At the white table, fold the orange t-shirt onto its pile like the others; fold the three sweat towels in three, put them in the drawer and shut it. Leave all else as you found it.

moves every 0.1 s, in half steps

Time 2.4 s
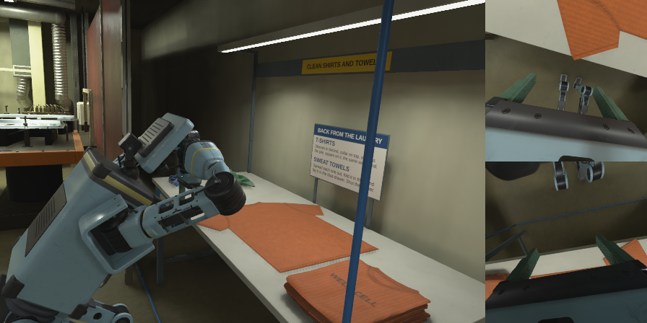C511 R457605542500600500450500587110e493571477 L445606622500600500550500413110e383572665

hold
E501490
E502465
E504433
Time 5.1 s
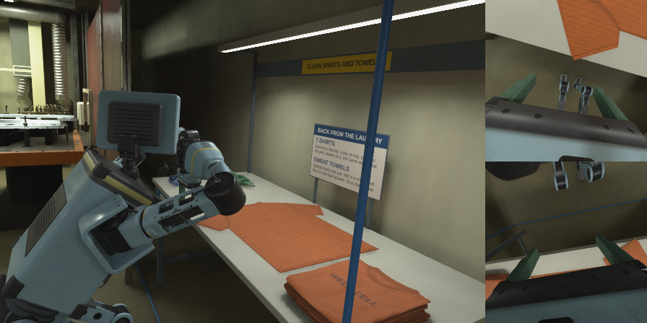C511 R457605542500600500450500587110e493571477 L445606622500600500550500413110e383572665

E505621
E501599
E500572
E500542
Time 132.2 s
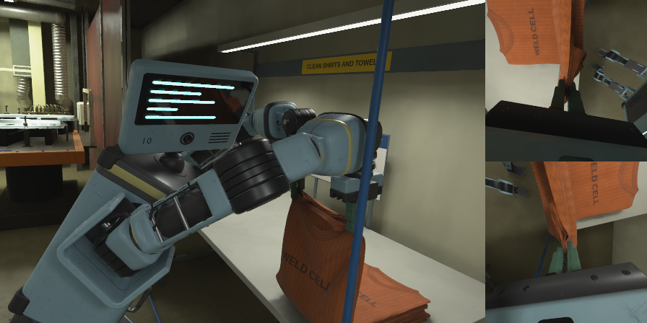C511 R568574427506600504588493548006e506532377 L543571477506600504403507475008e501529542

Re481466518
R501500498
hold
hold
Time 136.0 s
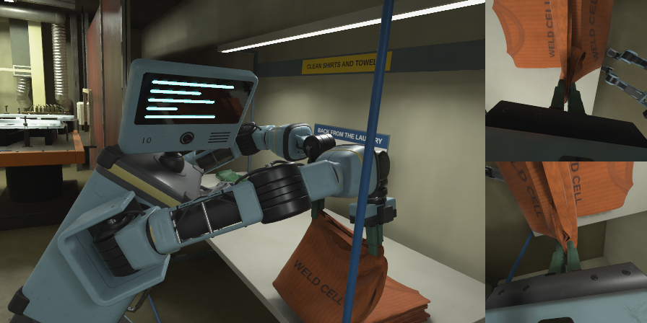C511 R588594439515598490587491549006e520544396 L563589489508600504403508475008e508540546

R529534518500500500500 L528534519
R529536518 L527536518
R527536518503500500500 L529536518
R526534515504500501500 L528534516
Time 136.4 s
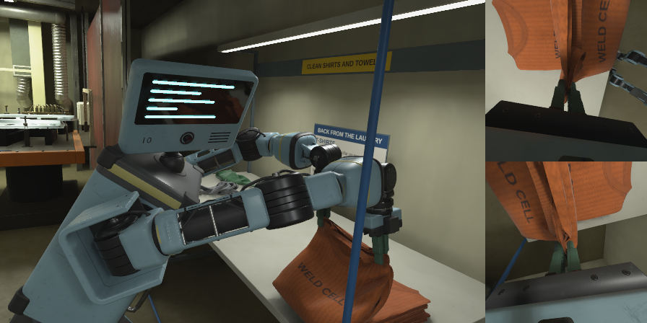C511 R594601443515599492587491549006e523550403 L569597493508600504403508475008e510545547

R526534515 L526534515
R525532514503500502500 L525534514
R523530513 L523530513
R520528510503498500500 L521526512
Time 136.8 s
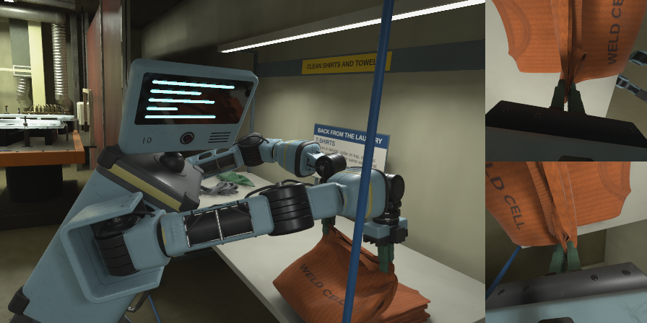C511 R600608446513599494587492548006e526557410 L574604496508600504403508475008e513550546

R515524509503498500500 L517522511
R509514505 L508514506
hold
hold
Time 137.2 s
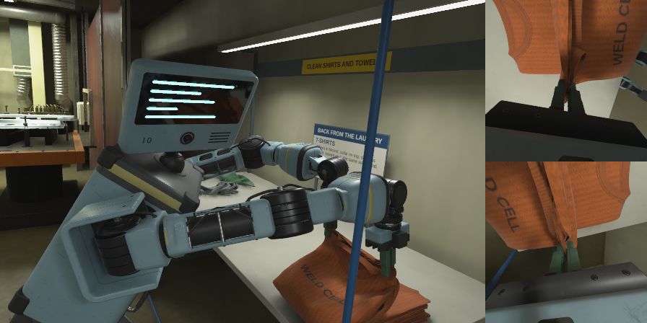C511 R601611447513599495587491549006e526560413 L576606497508600504403508475008e513552546

hold
hold
L502500501
hold
L500500500
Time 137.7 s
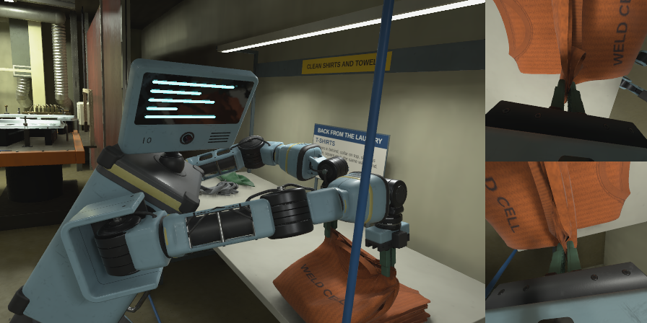C511 R601611447513599495587491549006e526560413 L576606497508600504403508475008e513552546

hold
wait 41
B507503500
B520509500
B533514500
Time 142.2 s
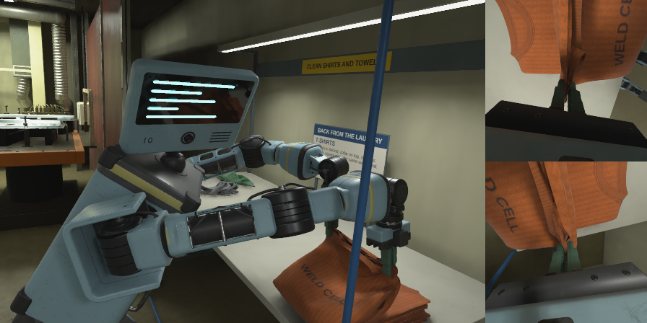C511 R602610447513599495587491549006e530560415 L577606497508600504403509475008e517552548

R511506506499500502500 B539517500
B535515500
B522510500
hold
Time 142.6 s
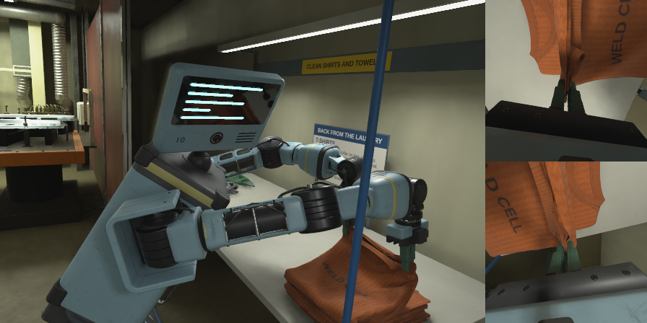C511 R619611456512599495587492549006e543560423 L594607507507600503403508475008e530552555

hold
hold
hold
hold
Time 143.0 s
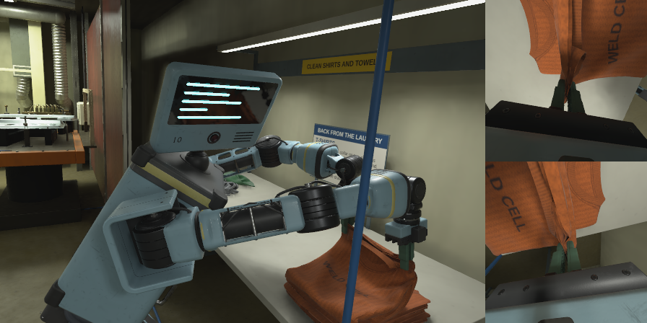C511 R618610455513599495587491548006e543560423 L592606506508600504403509475008e530552555

hold
hold
hold
hold
